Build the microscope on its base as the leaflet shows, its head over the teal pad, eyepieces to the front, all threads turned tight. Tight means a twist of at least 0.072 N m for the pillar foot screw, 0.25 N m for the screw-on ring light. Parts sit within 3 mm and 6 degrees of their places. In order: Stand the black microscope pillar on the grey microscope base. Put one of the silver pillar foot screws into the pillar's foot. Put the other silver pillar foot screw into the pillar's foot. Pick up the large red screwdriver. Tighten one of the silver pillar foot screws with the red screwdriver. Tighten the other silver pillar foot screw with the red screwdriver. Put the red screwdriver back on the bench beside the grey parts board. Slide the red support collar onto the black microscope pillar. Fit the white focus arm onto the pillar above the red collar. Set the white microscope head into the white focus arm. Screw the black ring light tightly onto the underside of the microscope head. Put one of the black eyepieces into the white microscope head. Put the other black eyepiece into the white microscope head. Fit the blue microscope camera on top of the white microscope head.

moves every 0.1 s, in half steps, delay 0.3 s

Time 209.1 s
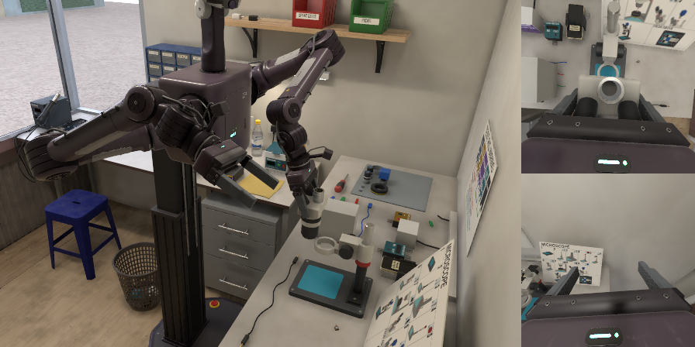C527 R507593412581542459464481409110e387597455 L545655500532594486460500408098e551553567

L521502495e499506493
L504506500e498506490
L498510504e500508491
L497510505e502510492
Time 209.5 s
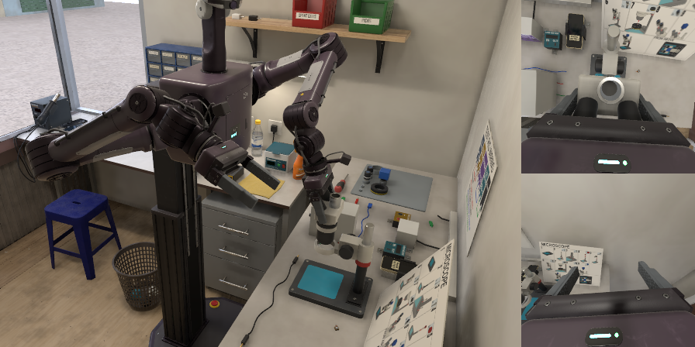C527 R507593412581543459464481409110e387598455 L555656496532594487461501408098e552555567

L498508504500500500500e500508491
L498508504e498508490
L498510504e499508493
L496508503e499508493
